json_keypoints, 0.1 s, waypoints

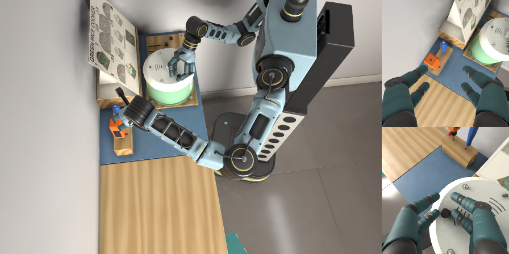R 419 70 974, 25 53 -81, 90 -44 0, 19, tips 19 -18 131, 19 17 131, -19 20 131, -19 -19 131. L 523 358 1101, 37 -33 -87, -66 -75 0, 63, tips 19 39 131, 19 -40 131, -19 -39 131, -19 40 131. Base. Camera 242 768 1971, 7 -42 -90, -98 -19 2
{"right": {"points": [388.8, 7.1, 1071.1, 401.9, 78.9, 973.9, 436.7, 61.9, 973.7], "thumb": [18.6, -17.5, 131.4], "index": [18.6, 17.4, 131.1], "middle": [-18.6, 19.6, 130.7], "ring": [-18.6, -19.2, 130.8]}, "left": {"points": [477.8, 397.2, 1204.9, 495.4, 326.6, 1100.9, 549.9, 388.8, 1100.8], "thumb": [18.7, 39.2, 131.2], "index": [18.6, -39.7, 130.6], "middle": [-18.6, -39.4, 130.8], "ring": [-18.6, 39.7, 130.8]}, "base": [0.0, 0.0, 0.000]}

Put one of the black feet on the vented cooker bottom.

{"right": {"points": [388.8, 6.9, 1071.1, 397.2, 81.2, 974.1, 440.7, 60.0, 973.8], "thumb": [18.6, -22.1, 131.4], "index": [18.6, 22.4, 131.3], "middle": [-18.6, 21.9, 131.1], "ring": [-18.6, -22.1, 130.8]}, "left": {"points": [478.3, 396.8, 1204.9, 496.0, 326.6, 1100.7, 550.3, 388.7, 1100.7], "index": [18.6, -39.4, 130.6], "middle": [-18.6, -39.5, 130.7], "ring": [-18.6, 40.1, 131.2]}, "base": [-0.2, -0.1, 0.000]}
